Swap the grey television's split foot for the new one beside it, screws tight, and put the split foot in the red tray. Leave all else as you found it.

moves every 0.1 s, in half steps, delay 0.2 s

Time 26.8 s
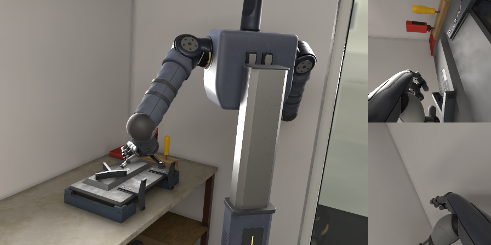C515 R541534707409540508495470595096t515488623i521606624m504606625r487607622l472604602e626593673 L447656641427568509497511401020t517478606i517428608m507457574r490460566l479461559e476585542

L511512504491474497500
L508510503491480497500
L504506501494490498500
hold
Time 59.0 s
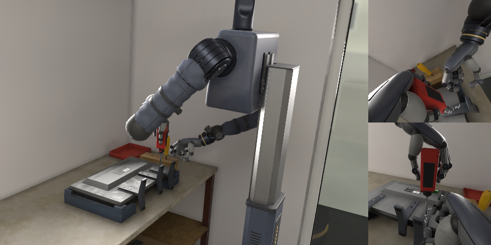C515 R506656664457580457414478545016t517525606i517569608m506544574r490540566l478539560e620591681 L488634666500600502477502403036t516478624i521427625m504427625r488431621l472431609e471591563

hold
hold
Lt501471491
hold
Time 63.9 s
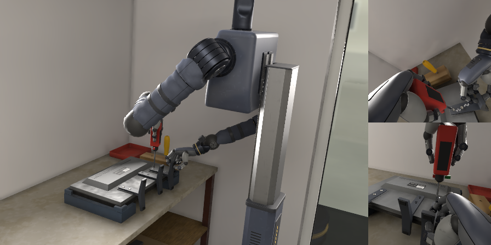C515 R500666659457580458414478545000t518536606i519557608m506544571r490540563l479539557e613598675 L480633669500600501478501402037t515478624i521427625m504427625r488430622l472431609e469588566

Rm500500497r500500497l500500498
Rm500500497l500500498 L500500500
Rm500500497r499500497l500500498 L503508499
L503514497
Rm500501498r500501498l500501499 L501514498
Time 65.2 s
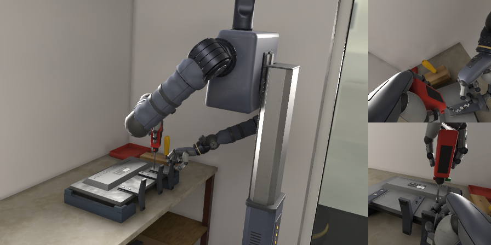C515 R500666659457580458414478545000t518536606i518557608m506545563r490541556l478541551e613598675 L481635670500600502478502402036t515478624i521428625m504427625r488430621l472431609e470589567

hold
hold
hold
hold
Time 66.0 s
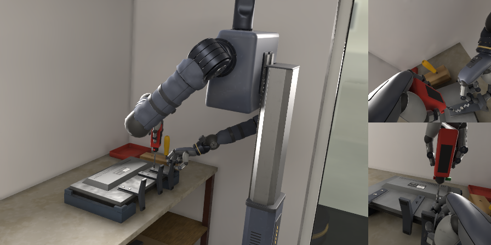C515 R500666659457580458414478545000t518536606i518557608m506545563r490543556l478542551e613598675 L481635670500600502478502403036t515478624i521428625m504427625r488430621l472431609e470589567

hold
hold
hold
hold
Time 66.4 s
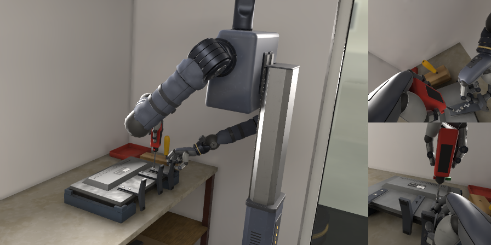C515 R500666659457580458414478545000t518536606i518557608m506545563r490543556l478542551e613598675 L481634670500600502478502403036t515478624i521428625m504427625r488430621l472431609e470589567

L499514496
hold
hold
hold
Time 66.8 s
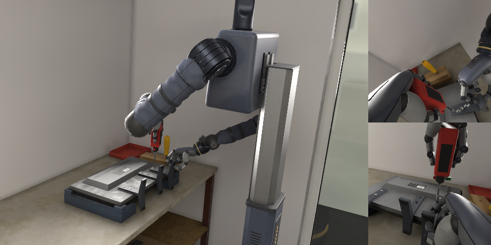C515 R500666659457580458414478545000t518536606i518557608m506545563r490543556l478542551e613598675 L481634670500600502478502403036t515478624i521428625m504427625r488430621l472431609e470589567

hold
hold
hold
hold
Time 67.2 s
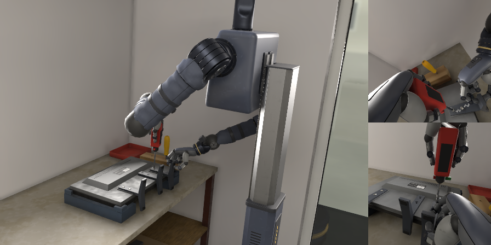C515 R500666659457580458414478545000t518536606i518557608m506545563r490543556l478542551e613598675 L481634670500600502478502403036t515478624i521428625m504427625r488430621l472431609e470589567

L497516497
hold
hold
hold
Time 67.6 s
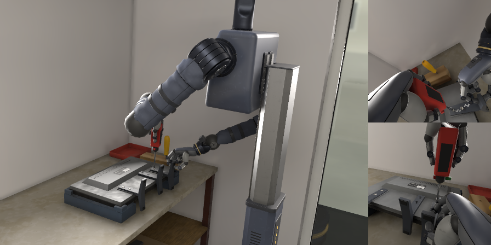C515 R500666659457580458414478545000t518536606i518557608m506545563r490543556l478542551e613598675 L481634670500600502478502403036t515478624i521428625m504427625r488430621l472431609e470589567

L499514497
hold
hold
hold
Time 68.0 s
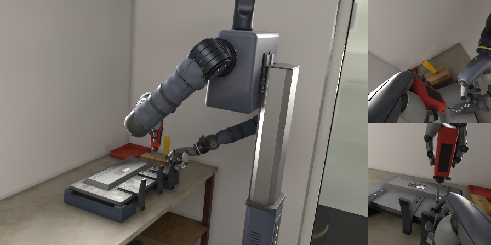C515 R500666659457580458414478545000t518536606i518557608m506545563r490543556l478542551e613598675 L481634670500600502478502403036t515478624i521428625m504427625r488430621l472431609e470589567

hold
hold
hold
hold
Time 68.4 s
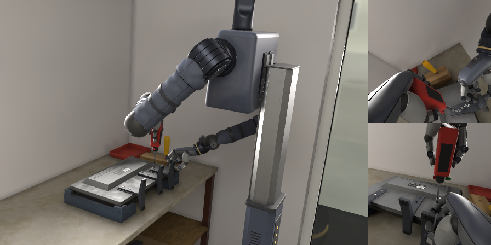C515 R500666659457580458414478545000t518536606i518557608m506545563r490543556l478542551e613598675 L481634670500600502478502403036t515478624i521428625m504427625r488430621l472431609e470589567

hold
hold
L499486497t503472492m500510497
L499454497
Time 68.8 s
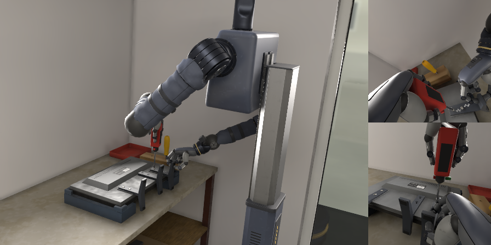C515 R500666659457580458414478545000t518536606i518557608m506545563r490543556l478542551e613598675 L481634670500600502478502403036t515478624i521428625m504427625r488430621l472431609e470589567

L500416500
L500402494502500501500
L483418469
L465446440
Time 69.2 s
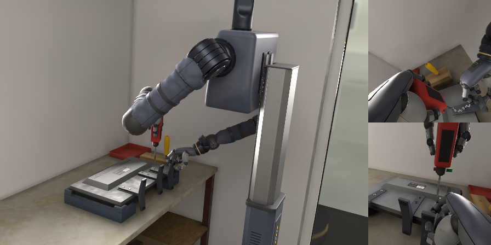C515 R500666659457580458414478545000t518536606i518557608m506545563r490543556l478542551e613598675 L481625669500600501478501402036t516479624i521427625m504427625r488431621l472431609e467586567

L452474418
R498496499 L446492408
R501470498t501515491i504483488 L445500406t500471492r500504499
R503440497 L446498408
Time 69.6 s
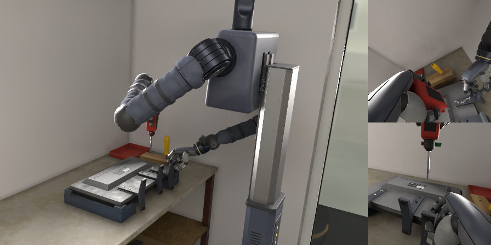C515 R500666659457580458414478545000t518536606i518557608m506545563r490543556l478542551e613598675 L474612658500600502478502402036t516478624i521427625m504427625r488431621l472431609e461582557

R508418496 L448498409
R511406491 L449500407499500497500
R501412471e523490489 L446498408
R486430449e505510468 L446498408
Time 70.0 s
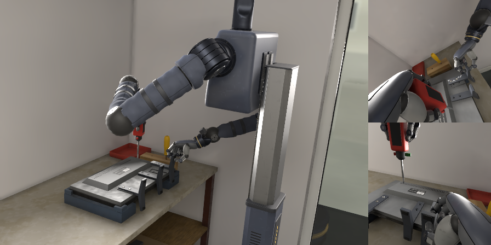C515 R500657659457580458414478545000t518536606i518557608m506545563r490543556l478542551e617595675 L464612640500600502478502402036t516478624i521427625m504427625r488431621l472431609e459579536

R468462426e481532437 L446500408
R456488411e464542414 L449500413
R449498407e454542404 L457498427
R449500407e452534404 L468498445
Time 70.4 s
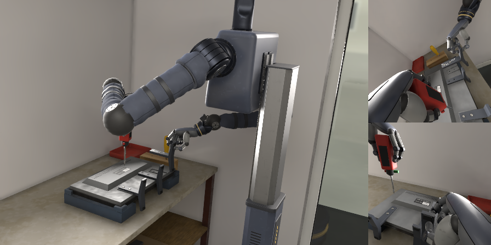C515 R498640648458580458414478545000t518536606i518557608m506545563r490543556l478542551e619597668 L451613618501600502478502402036t516478624i521427625m504427625r487431621l472431609e461572517

R450506409e450526405 L483500469
R452516418e451518414 L494498492
R460548451e456512449
R470576483e461510483
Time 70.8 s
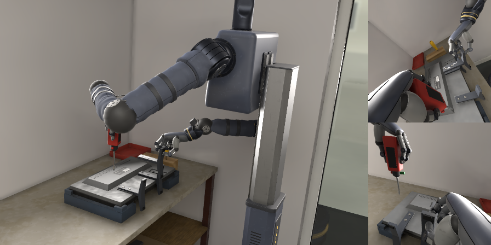C515 R487640628458580458414478545000t518536606i518557608m506545563r490543556l478542551e609604647 L444613605501600502478502402036t516478624i521427625m504427625r487431621l472431609e464567508

R480580502e470510501
R489562509e477508505
R496534507500502500500e489504503
hold
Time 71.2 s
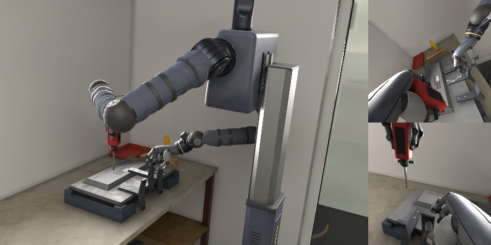C515 R479654621457580458414478545000t518536606i518557608m506545563r490543556l478542551e600607640 L444613605501600502478502402036t516478624i521427625m504427625r487431621l472431609e463567508

Lt499471491
hold
R499502502
R494516506498498499500
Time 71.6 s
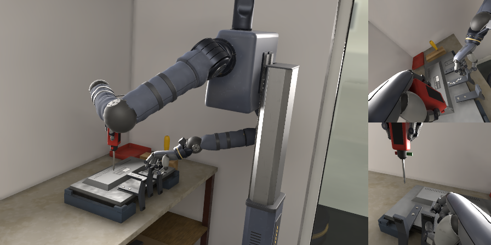C515 R479658622457580458414478546000t518536606i518557608m506545563r490543556l478542551e598607640 L444613605501600502478502402036t515478624i521427625m504427625r487431621l472431609e463567508

R486528510
R488528511498498499500
R494520506
R497516501
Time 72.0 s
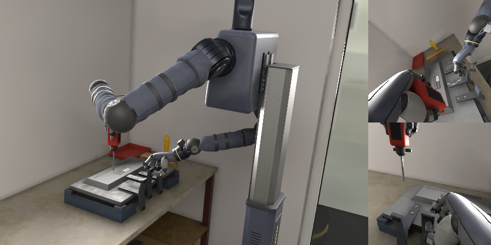C515 R477661623458580457413478545000t518536606i518557608m506545563r490543556l478542551e596608643 L444613605501600502478502402036t515478624i521427625m504427625r487431622l472431609e463567508

R501512498
R502508501
hold
hold
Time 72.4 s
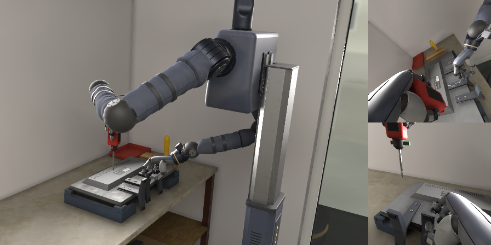C515 R476665624458580456413479545000t518536606i518557608m506545563r490543556l478542551e593609644 L444613605501600502478502402036t515478624i521427625m504427625r487431622l472431609e463567508

R500500500t501512494i503487491
Rt500504498i501495497
Rt500499500i500501500
Rt500498500i500502500
Rt500496501i499504500
